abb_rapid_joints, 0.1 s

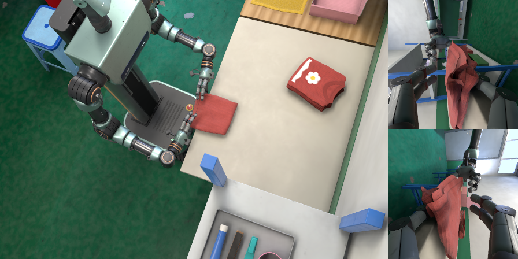R joints -7 10 87 90 -87 -101, 377 -71 29, 3 98 -17, -2 17 98, 67, tips 0 -44 146, 12 40 147, -12 40 147. L joints -19 5 99 87 -72 -99, 365 42 28, 27 -94 -19, -2 19 -98, 66, tips 0 44 146, 12 -39 147, -12 -39 147. Torso joints 700. Base. Camera 886 -453 1695, -27 19 -94, 88 45 -16
T_ROB_R: MoveAbsJ [-6.9,10.0,87.2,90.4,-86.8,-100.6], vmax, fine, tool0;
T_ROB_R: g_MoveTo 67.0;
T_ROB_R: Set_thumb [0.0,-44.0,145.8];
T_ROB_R: Set_index [11.5,40.1,147.1];
T_ROB_R: Set_middle [-11.5,40.0,147.1];
T_ROB_L: MoveAbsJ [-18.9,4.8,98.8,86.6,-71.7,-99.0], vmax, fine, tool0;
T_ROB_L: g_MoveTo 66.0;
T_ROB_L: Set_thumb [0.0,43.7,145.8];
T_ROB_L: Set_index [11.5,-39.4,146.8];
T_ROB_L: Set_middle [-11.5,-39.5,147.0];
Set_torso [699.7];
Set_base [0.0,0.0,0.0];

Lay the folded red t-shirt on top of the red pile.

T_ROB_R: MoveAbsJ [-7.0,10.3,86.8,91.6,-87.0,-101.2], vmax, fine, tool0;
T_ROB_R: g_MoveTo 58.0;
T_ROB_R: Set_thumb [0.0,-37.9,145.9];
T_ROB_R: Set_index [11.5,35.1,147.1];
T_ROB_R: Set_middle [-11.5,35.0,147.1];
T_ROB_L: MoveAbsJ [-18.9,5.3,97.2,89.8,-71.9,-101.1], vmax, fine, tool0;
T_ROB_L: g_MoveTo 57.0;
T_ROB_L: Set_thumb [0.0,37.6,145.8];
T_ROB_L: Set_index [11.5,-34.3,146.8];
T_ROB_L: Set_middle [-11.5,-34.5,147.0];
